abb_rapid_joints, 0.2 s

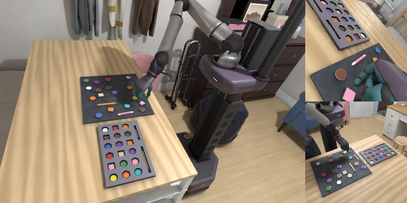R joints 60 70 53 118 47 -21 -116, 489 -21 948, 0 0 -100, 90 43 0, 27, tips 15 18 125, 15 76 125, 6 43 74, -10 41 66, -21 39 59. Torso joints 851. Base. Camera 787 699 1591, -34 -69 -64, -93 33 14
MoveAbsJ [60.3,70.2,53.4,118.3,46.6,-21.0,-115.5], vmax, fine, tool0;
g_MoveTo 27.1;
Set_thumb [15.0,17.5,124.5];
Set_index [15.1,75.8,125.3];
Set_middle [6.0,43.5,74.5];
Set_ring [-9.7,40.6,66.0];
Set_little [-21.2,39.1,59.3];
Set_torso [850.7];
Set_base [0.0,0.0,0.0];

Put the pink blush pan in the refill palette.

MoveAbsJ [60.3,71.2,53.0,117.6,45.7,-21.0,-115.6], vmax, fine, tool0;
g_MoveTo 27.0;
Set_thumb [14.7,17.7,124.6];
Set_index [14.9,76.0,125.3];
Set_middle [6.0,43.5,75.1];
Set_ring [-9.8,40.9,66.1];
Set_little [-20.6,38.6,59.3];
Set_base [-0.2,-0.2,0.0];
